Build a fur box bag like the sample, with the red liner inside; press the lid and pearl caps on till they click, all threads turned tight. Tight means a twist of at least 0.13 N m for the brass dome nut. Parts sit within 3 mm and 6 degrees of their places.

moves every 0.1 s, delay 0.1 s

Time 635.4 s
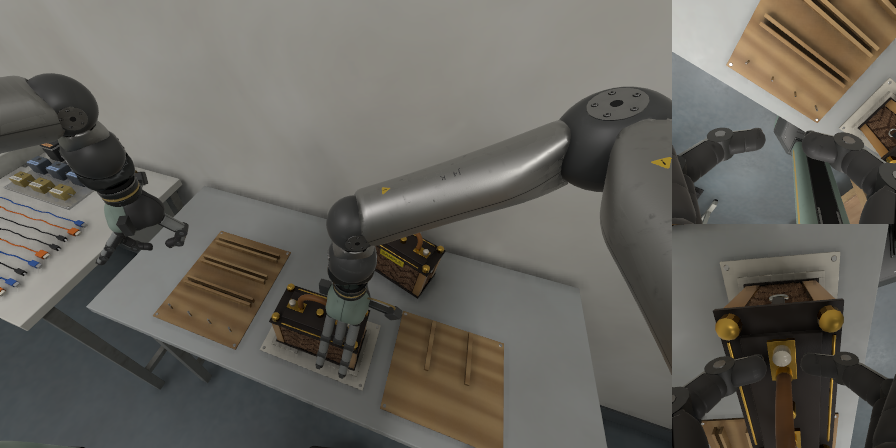C548 R501653318500600499465499406024t500478629i523599633m500520630r477600632e564541315 L405624346501600500598499518025t500522629i523402633m500479631r477397629e366534287

R503491498i500504496r500504496
R506478497r500502498
R518473492
R535477484
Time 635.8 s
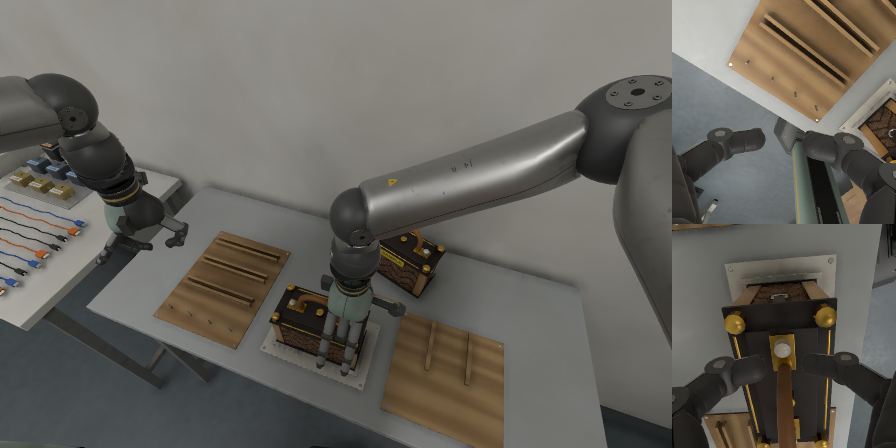C548 R502647317500600499466499406024t500478629i523599633m500520630r477602629e566538314 L405624346501600500598499518025t500522629i523402633m500479631r477397629e366534287

R545482479i500504496
R548484479e544485484
R547484479e545483480
R546483479i500504496
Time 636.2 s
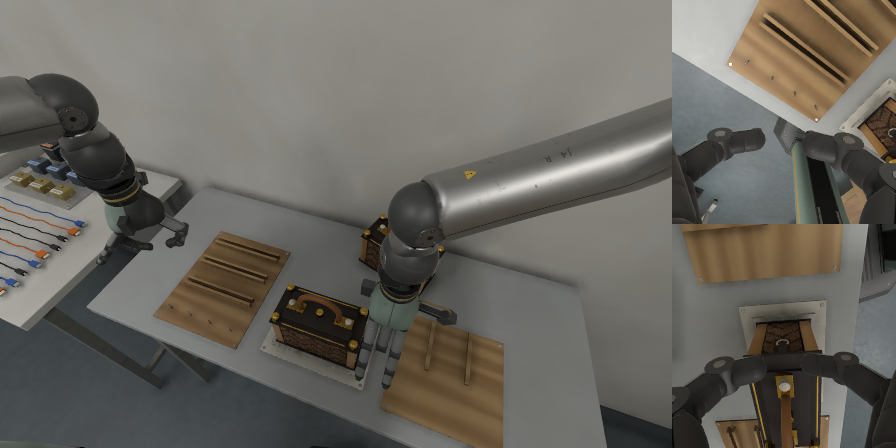C548 R521639309500600499465499406024t500478629i523598633m500520630r477603629e583531309 L405624346501600500598499518025t500522629i523402633m500479631r477397629e366534287

R542485481
R536487484
R523492489
R510497495i500504496
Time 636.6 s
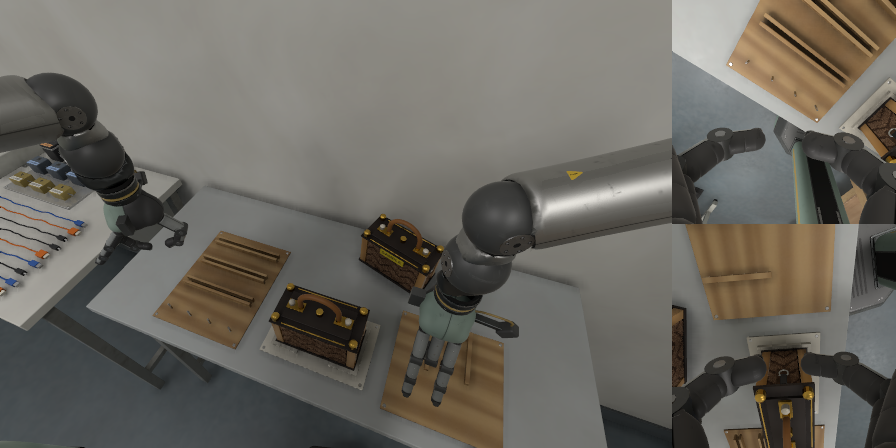C548 R538633302500600499465499406024t500478629i523598633m500520630r477603629e601526298 L405623346501600500598499518025t500522629i523402633m500479631r477397629e366534287

hold
hold
Ri500506494
hold
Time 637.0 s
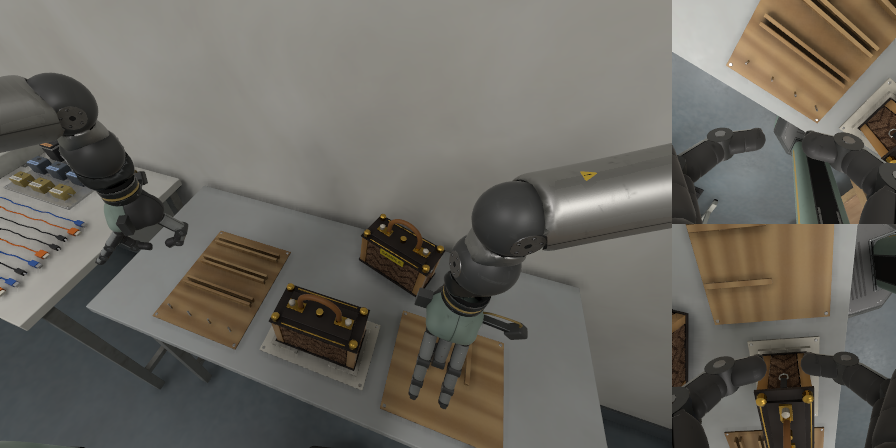C548 R539633302500600499465499406024t500478629i523598633m500520630r477603629e604526296 L405624346501600500598499518025t500522629i523402633m500479631r477397629e366534287

hold
Ri500504496
hold
hold
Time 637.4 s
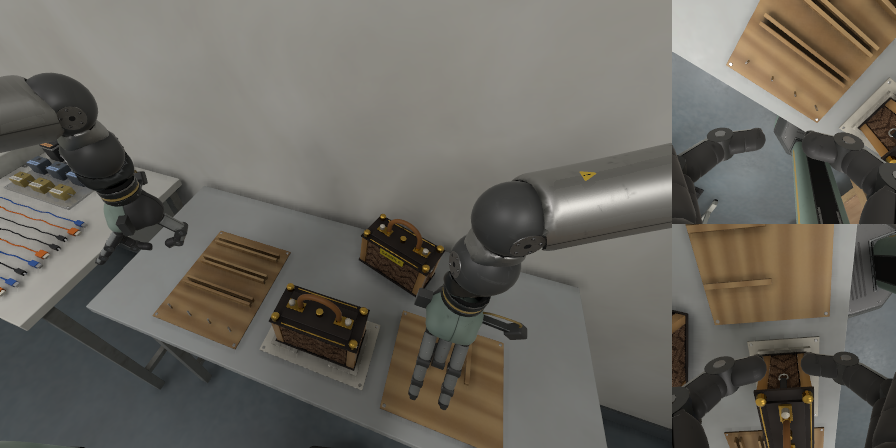C548 R539633302500600499465499406024t500478629i523599632m500520630r477603629e604526297 L405623346501600500598499518025t500522629i523402633m500479631r477397629e366534287

hold
hold
R501499498i500504496
hold
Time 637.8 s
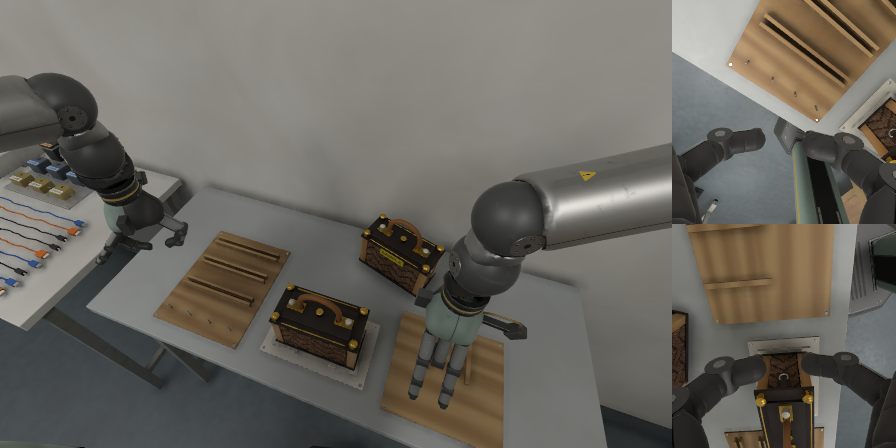C548 R539633302500600499465499406024t500478629i523598633m500520630r477603629e604526297 L405623346501600500598499518025t500522629i523402633m500479631r477397629e366534287

hold
hold
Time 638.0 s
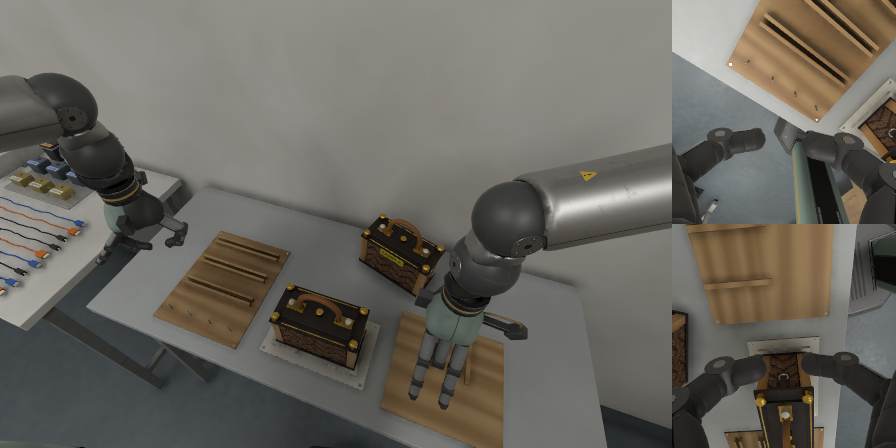C548 R539633302500600499465499406024t500478629i523598633m500520630r477603629e604525297 L405623346501600500598499518025t500522629i523402633m500479631r477397629e366534287

Ri500504496
hold
hold
hold
Ri500504496
hold
hold
hold
Ri500504496
hold
hold
hold
Ri500504496
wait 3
Ri500504497
hold
hold
Ri500504496
done
